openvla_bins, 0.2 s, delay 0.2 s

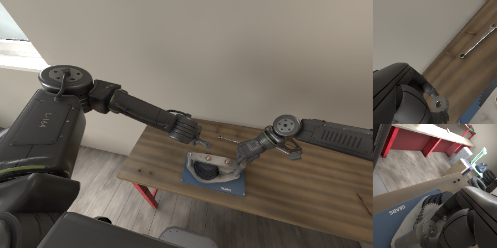R 222 152 507, 1 69 72, -99 13 -11, 12, tips 12 22 104, 13 56 105, 6 37 56, -8 35 50, -18 34 45. L 39 73 548, 0 69 73, -38 67 -64, 10, tips 12 -24 104, 13 -56 105, 6 -38 53, -8 -36 47, -18 -35 43. Base. Camera 1424, 0 -69 -72

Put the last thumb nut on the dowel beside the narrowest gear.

128 128 127 127 131 130 40 128 124 129 128 132 129 128 128 128 128 128 129 128 128 128 128 128 128 128 128 128 0 128 128 128 128 128 128 128 128 128 128 128 128 128 128 128 128 128 128
